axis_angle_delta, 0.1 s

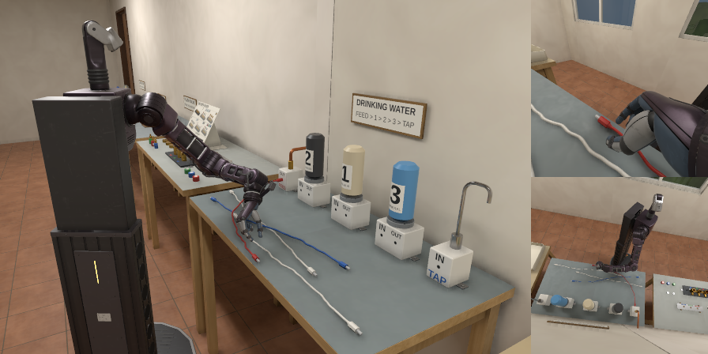R -144 -529 58, -39 -37 -84, -68 73 -1, 13, tips 13 21 104, 13 57 105, 6 36 62, -8 34 55, -18 33 50. Base. Camera -1267 -604 636, 95 3 -32, 3 -100 -1

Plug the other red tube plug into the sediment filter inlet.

position: -2.1 0.1 -0.7; rotation: 0.09 -0.16 -0.98 2.2; gripper: 1.3; thumb: 0.0 0.0 0.0; index: 0.0 0.1 0.0; middle: 0.0 0.1 0.0; ring: 0.0 0.0 0.0; little: -0.1 0.0 -0.1
base: 0.0 0.0 0.0
